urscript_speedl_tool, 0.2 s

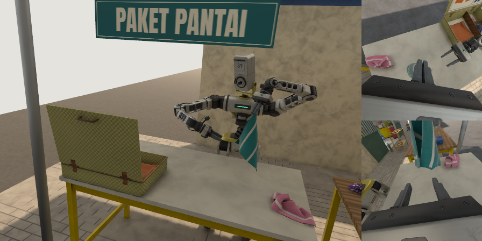R 283 546 1515, 90 39 -19, -21 0 -98, 54. L 449 343 1432, -50 79 -36, -59 0 81, 3. Base. Camera 808, 2 28 96, 100 -6 0

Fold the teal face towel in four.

speedl(in_tool([0.061, 0.023, 0.106, 0.41, 0.01, -0.17]), a=5) # right
rq_move(138) # right
speedl(in_tool([0.000, 0.000, 0.000, 0.00, 0.00, 0.00]), a=5) # left
rq_move(243) # left
set_base([0.000, 0.000, 0.00])
